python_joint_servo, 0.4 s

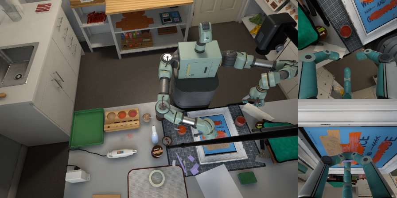R joints 83 12 -90 84 -112 83 71, 513 71 58, -3 34 -94, -91 38 17, 1, tips 0 -8 146, 6 1 146, -10 6 147. L joints 101 71 -76 132 -120 133 -70, 331 328 220, 0 0 -100, 10 -100 0, 44, tips 0 30 133, 26 -15 133, -26 -15 133. Torso joints 264. Base. Camera 950 -287 1280, -53 -5 -84, 0 100 -7
right.servo_j([1.446, 0.214, -1.563, 1.463, -1.959, 1.444, 1.232])
right.gripper.move(0.001)
right.move_thumb(0.000, -0.008, 0.146)
right.move_index(0.006, 0.001, 0.146)
right.move_middle(-0.010, 0.006, 0.147)
left.servo_j([1.765, 1.238, -1.329, 2.296, -2.097, 2.327, -1.223])
left.gripper.move(0.044)
left.move_thumb(0.000, 0.030, 0.133)
left.move_index(0.026, -0.015, 0.133)
left.move_middle(-0.026, -0.015, 0.133)
torso.move(0.264)
base.move(0.000, 0.000, 0.000)

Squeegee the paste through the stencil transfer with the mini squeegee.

right.servo_j([1.438, 0.025, -1.569, 1.443, -2.028, 1.436, 1.416])
right.gripper.move(0.000)
right.move_thumb(0.000, 0.002, 0.141)
right.move_index(-0.008, -0.004, 0.138)
right.move_middle(0.006, -0.005, 0.137)
left.servo_j([1.765, 1.236, -1.329, 2.296, -2.097, 2.327, -1.220])
left.move_middle(-0.026, -0.016, 0.133)
